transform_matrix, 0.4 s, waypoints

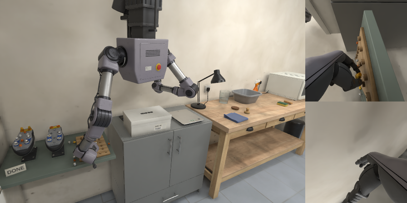R 237 -423 567, 2 -73 68, 82 40 41, 96, tips 15 -12 123, 26 105 124, 5 106 125, -16 106 122, -40 102 103. L 202 329 34, 83 14 -54, -27 95 -18, 5, tips 14 -32 125, 22 -61 126, 5 -43 67, -12 -41 60, -27 -39 54. Base. Camera -842 777 813, 65 -68 -34, -71 -70 3
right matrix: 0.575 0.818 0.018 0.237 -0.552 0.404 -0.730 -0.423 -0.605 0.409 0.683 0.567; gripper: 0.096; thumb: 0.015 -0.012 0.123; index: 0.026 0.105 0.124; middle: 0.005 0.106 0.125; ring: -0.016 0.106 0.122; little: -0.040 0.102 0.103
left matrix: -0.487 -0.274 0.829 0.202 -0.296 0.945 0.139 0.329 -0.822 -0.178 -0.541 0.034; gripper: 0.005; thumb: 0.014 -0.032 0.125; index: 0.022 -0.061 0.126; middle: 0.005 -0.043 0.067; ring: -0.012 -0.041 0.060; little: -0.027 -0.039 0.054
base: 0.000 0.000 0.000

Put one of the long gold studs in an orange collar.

right matrix: 0.575 0.818 0.019 0.237 -0.552 0.404 -0.730 -0.423 -0.605 0.409 0.683 0.567
left matrix: -0.359 0.029 0.933 0.246 0.080 0.997 0.000 0.312 -0.930 0.075 -0.360 0.125; gripper: 0.000; thumb: 0.015 -0.039 0.123; index: 0.021 -0.054 0.124; ring: -0.011 -0.041 0.060; little: -0.027 -0.039 0.055
